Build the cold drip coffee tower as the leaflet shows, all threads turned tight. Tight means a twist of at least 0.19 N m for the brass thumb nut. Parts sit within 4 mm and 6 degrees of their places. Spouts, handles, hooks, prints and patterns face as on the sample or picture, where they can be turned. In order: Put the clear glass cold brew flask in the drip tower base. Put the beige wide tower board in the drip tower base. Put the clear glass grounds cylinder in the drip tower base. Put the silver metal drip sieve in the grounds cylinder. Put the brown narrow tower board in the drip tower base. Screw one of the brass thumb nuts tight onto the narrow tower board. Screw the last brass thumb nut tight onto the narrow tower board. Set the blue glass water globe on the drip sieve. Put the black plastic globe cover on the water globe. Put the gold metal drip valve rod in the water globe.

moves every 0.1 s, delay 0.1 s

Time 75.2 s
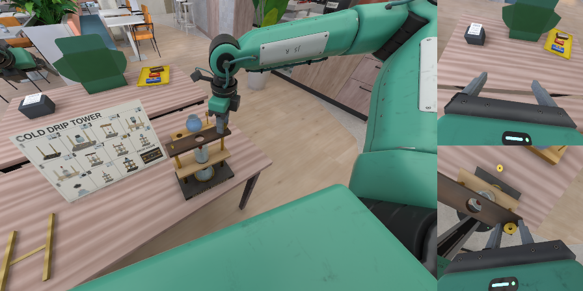C550 R505582342500600500528500596037e596514339 L338558384465568564588500548101e351550260

R501499499500445500500e500512505
R501499499500446500500
R500500499500445500500e500511505
R501500499500445500500
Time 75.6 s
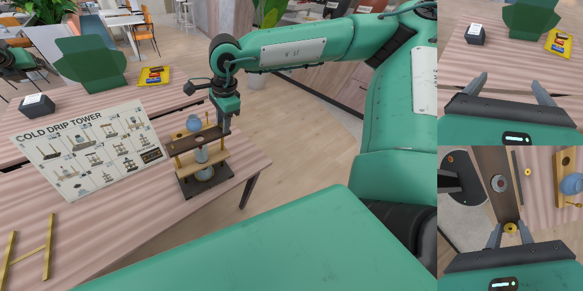C550 R505582342500600500450500587037e597519341 L338558384465568564588500548101e351550260

R501499499500445500500e499510504
R501499499499445500500
R500499499500445500500
R500500499500445500500e498510504
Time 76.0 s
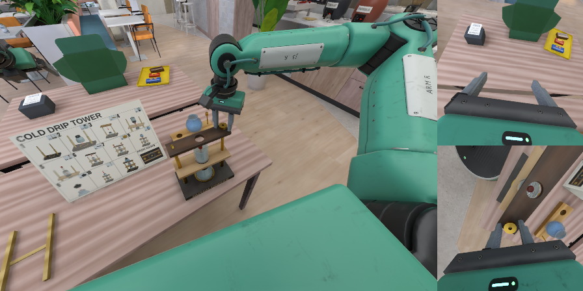C550 R505582342500600500403500523037e597523343 L338558384465568564588500548101e351550260

R501500499500446500500
R501499499500445500500e499508503
R501500499500445500500
R501499499500445500500
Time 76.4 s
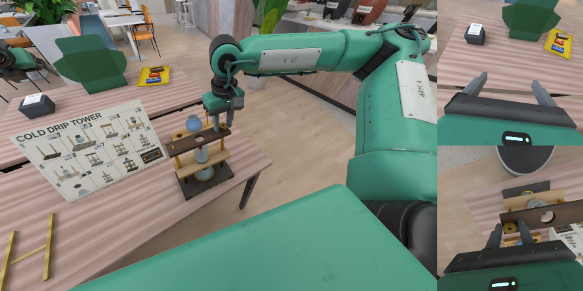C550 R505582342500600500416500445037e597527344 L338558384465568564588500548101e351551260

R501500499500449500495e498507502
R501499500500469500500
R501499499500490500495
R501499499500501500500
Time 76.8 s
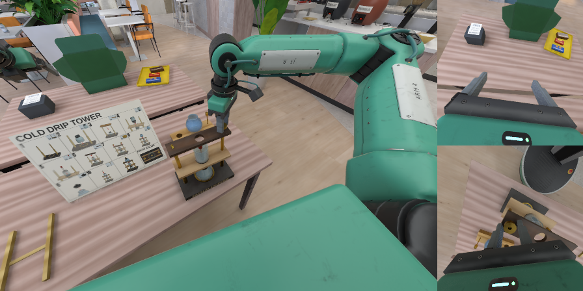C550 R505582342500600500460500408028e597530345 L338558384465568564588500548101e351550260

R500500499500506500495
R500500499500522500500
R500500499500540500500
R501500499500550500500e500492498
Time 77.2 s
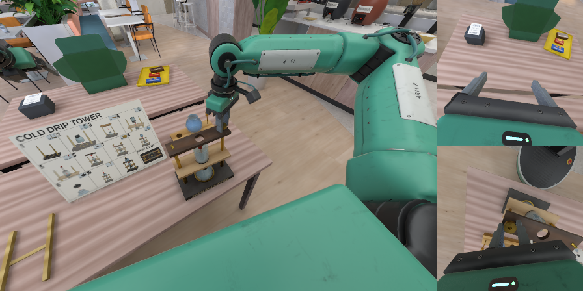C550 R505582342500600500441500419027e597529345 L338558384465568564588500548101e351550260

R501500499500554500500
R501500498500555500500
R500500498500555500500e498491498
R500500498500555500500
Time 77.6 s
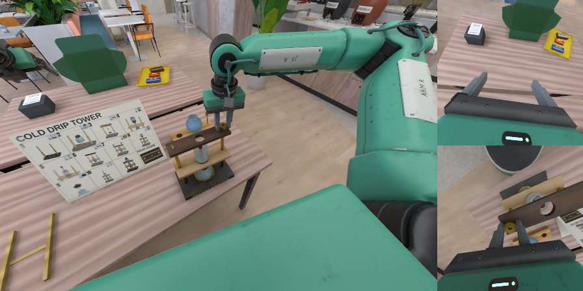C550 R505582342500600500401500485027e598526344 L338558384465568564588500548101e351550260

R500500498500555500500
R500500499500555500500e498491498
R500500499500556500500
R500500499500555500500e497489497
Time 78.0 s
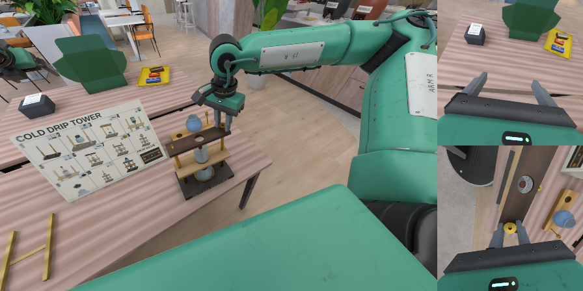C550 R505582342500600500421500562027e597522342 L338558384465568564588500548101e351550260

R500500499500555500500
R500500499500554500500
R500500499500555500500e497489497
R500500499500555500500
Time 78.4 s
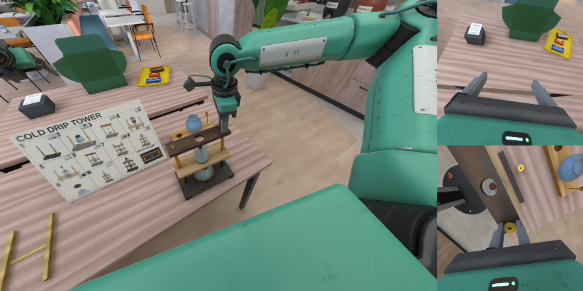C550 R505582342500600500491500600027e597518341 L338558384465568564588500548101e351550260

R500500499500555500500
R500500499500555500500e496488496
R500500499501555500500
R500500499501555500500
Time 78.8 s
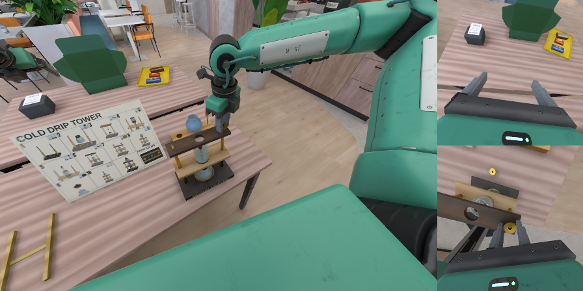C550 R505582342500600499566500575027e596513339 L338558384465568564588500548101e351551260

R500500499500555500500e495487495
R500500499500555500500
R501500499500554500500
R501500500500555500500e494486494
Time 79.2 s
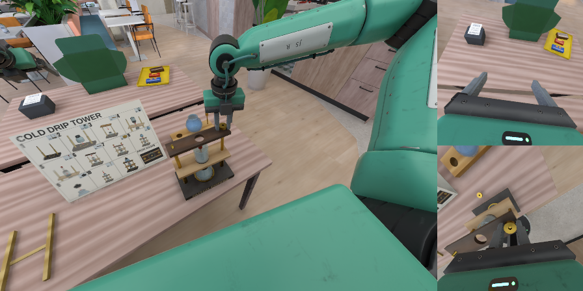C550 R505582342500600500600500504027e595507336 L338558384465568564588500548101e351550260

R501500500500555500500
R501500500501554500500
R501500500501555500500e491483492
R501500500500555500500
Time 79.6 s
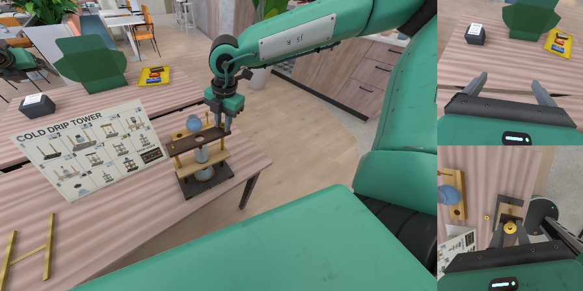C550 R505582342500600500572500430027e593501333 L338558384465568564588500548101e351550261

R501500500500551500500
R501500500500532500500
R501500500500512500500
hold
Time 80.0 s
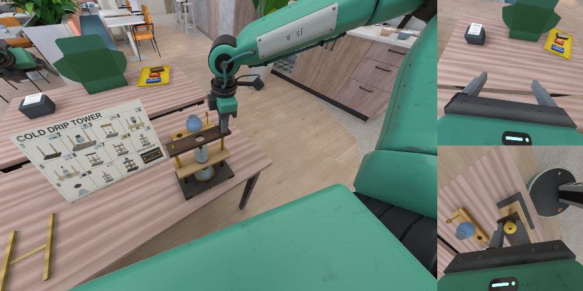C550 R505583342500600500521500402027e591494330 L338558384465568564588500548101e352550261

hold
R501500499500478500510
R501500499500456500500e504514509
R501499500500446500500
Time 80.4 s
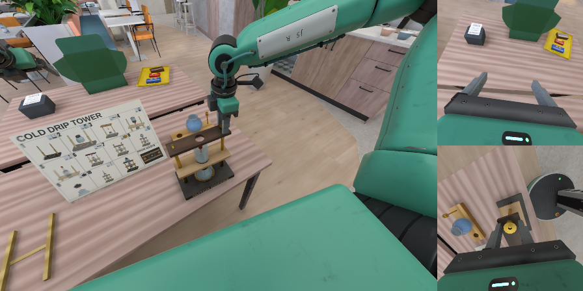C550 R505583342500600500540500408037e591495331 L338558384465568564588500548101e352550261

R501499499500446500500
R501499499500447500500e504516509
R501500499500446500500
R501499499500446500500
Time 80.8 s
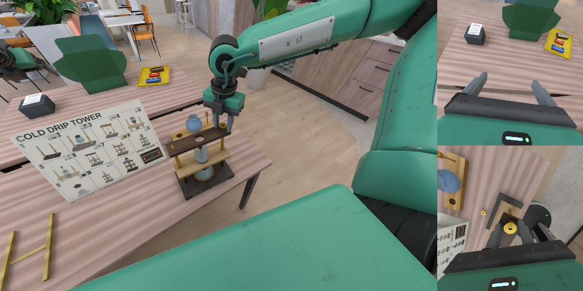C550 R505582342500600500593500464037e594502334 L338558384465568564588500548101e351550260

R501499499500446500500e503515508
R501499499500447500500
R500500499500447500500
R501500499500446500500e501513506
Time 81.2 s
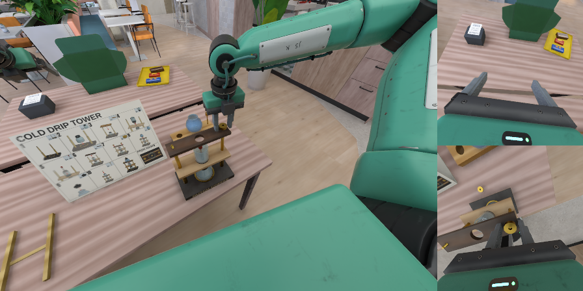C550 R505582342500600500591500542037e595508337 L338558384465568564588500548101e351550260

R501500499500447500500
R501499498500446500500
R500499499500446500500e501512506
R501500500500447500500
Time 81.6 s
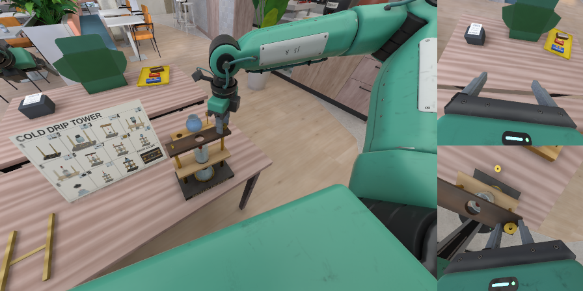C550 R505582342500600500534500594037e596514340 L338558384465568564588500548101e351550260

R501500499499447500500
R501499499499447500500e500511504
R501499499500447500500
R501499499500447500500
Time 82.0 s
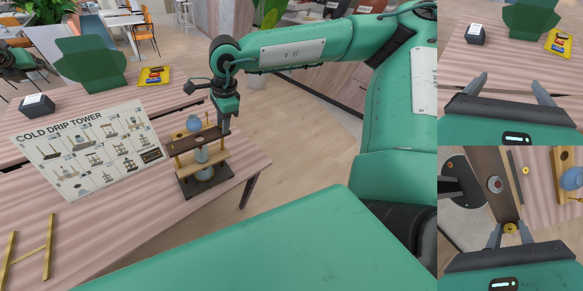C550 R505582342500600500457500591037e597519341 L338558384465568564588500548101e351550260

R501500499500446500500e499510504
R500500499500446500500
R500499499500447500500
R501499499500447500500e499510504
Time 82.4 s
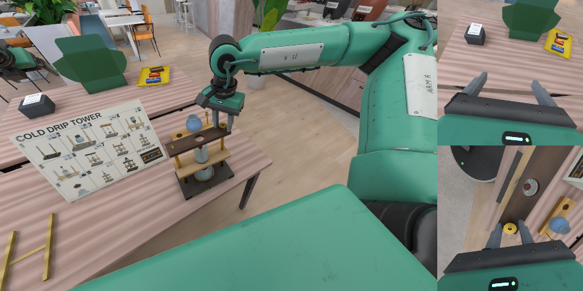C550 R505582342500600500406500533037e597523343 L338558384465568564588500548101e351550260

R501500499500446500500
R501499499500446500500e499508503
R501500499500446500500
R500499499500446500500
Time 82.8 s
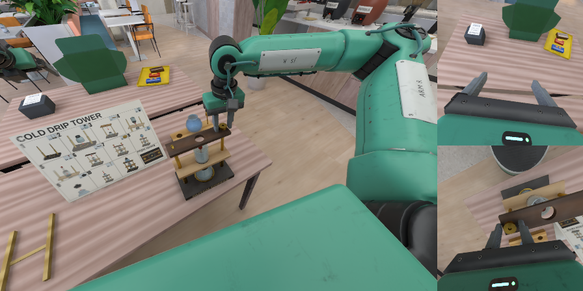C550 R505583342500600500410500456037e597527344 L338558384465568564588500548101e351550260

R501500499500451500495e497509503
R501499499500470500500
R501499499500490500495
R501499499500501500500
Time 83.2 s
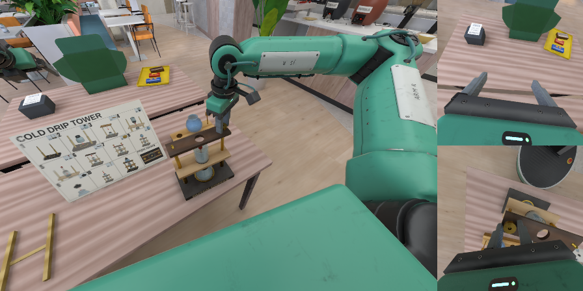C550 R505583342500600500448500415028e597530345 L338558384465568564588500548101e351550260

R500499499500506500495
R500499499500522500500
R500499499500539500500e498493499
R500499499500548500500
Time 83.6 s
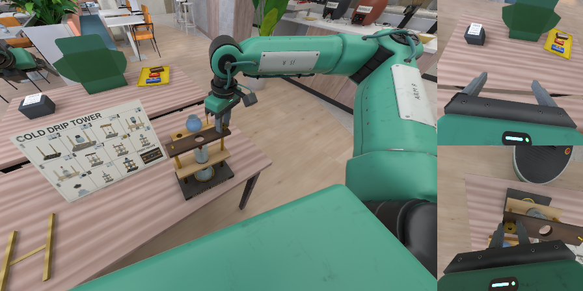C550 R505583342500600500430500428027e597530345 L338558384465568564588500548101e351551260

R500500499500552500500e499491498
R500500499500553500500
R500500499500553500500
R500500499500554500500e498491498
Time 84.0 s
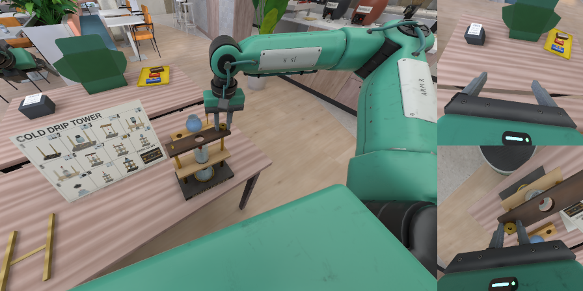C550 R505583342500600500400500496027e597526344 L338558384465568564588500548101e351551260

R500500499500554500500
R500500499500553500500
R500500499500553500500e498490497
R500500499500553500500
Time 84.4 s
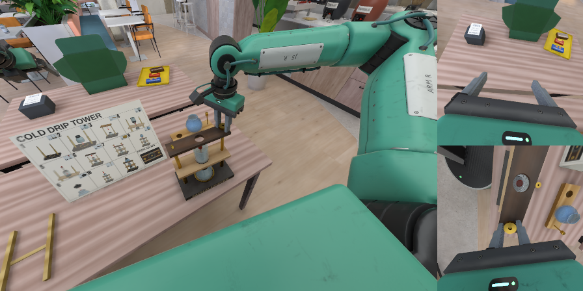C550 R505583342500600500428500569027e597523343 L338558384465568564588500548101e351551260

R500500499500553500500
R500500499500554500500e497490497
R500500499500554500500
R500500499500553500500
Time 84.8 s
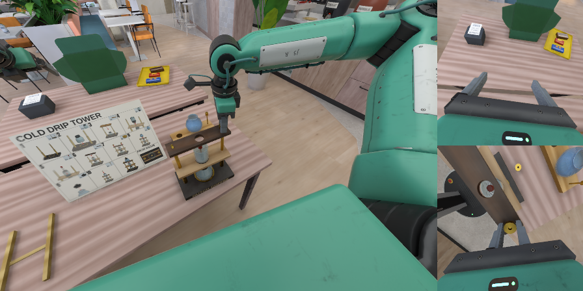C550 R505583342500600500498500600027e597517341 L338558384465568564588500548101e351550260

R500500499500554500500e497489497
R500500499500554500500
R500500499501554500500
R500500499500553500500e496487495
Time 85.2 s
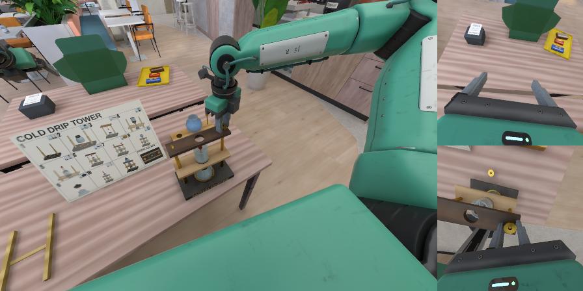C550 R505583342500600500570500571027e596513339 L338558384465568564588500548101e351550260

R501500499500553500500
R501500499500553500500
R501500499500553500500
R501500499500553500500e493485494
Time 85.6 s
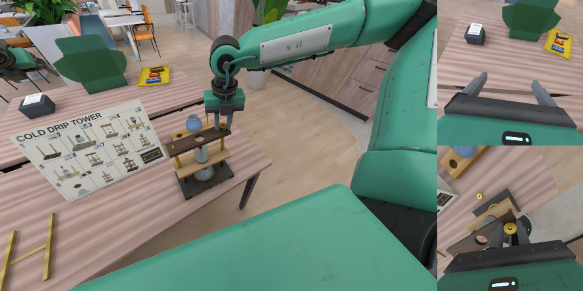C550 R505583342500600500600500501027e596507337 L338558384465568564588500548101e351550260

R501500499500554500500
R501500499500554500500
R501500499500553500500
R501500499500553500500e490483492
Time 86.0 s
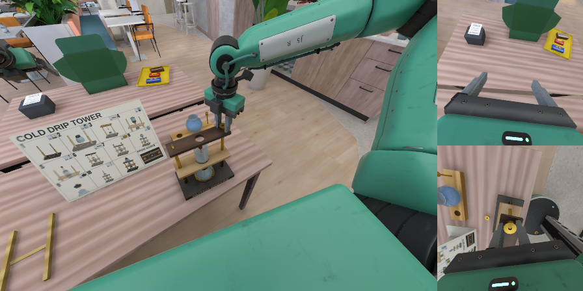C550 R505583342499600500571500430027e594501334 L338558384465568564588500548101e351550260

R501500500500550500500
R501499500500532499500
hold
R501499499500502500500
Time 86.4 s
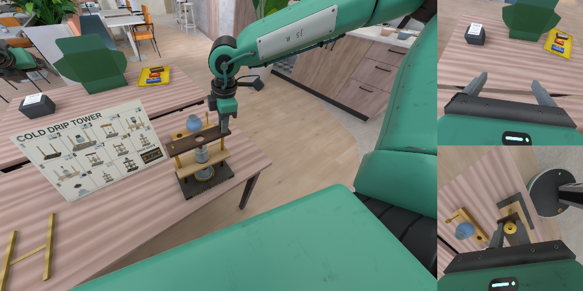C550 R505583342500600500521500402027e591495330 L338558384465568564588500548101e352550261

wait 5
R502499499
hold
hold
R502499499500478500510
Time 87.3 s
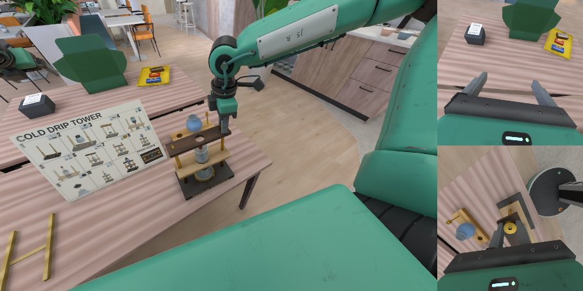C550 R505583342500600500521500402027e591495330 L338558384465568564588500548101e352550260

R502499499500455500500
R502500499500446500500e505517510
R501500499500446500500
R501500499500446500500
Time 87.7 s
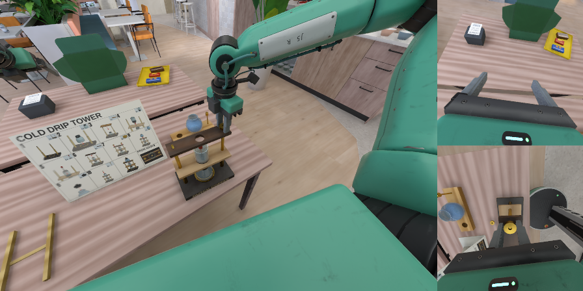C550 R505583342500600500566500425027e593500333 L338558384465568564588500548101e352550260

R501500499500446500500
R501499499500447500500e503514507
R501499499500446500500
R501500499500446500500
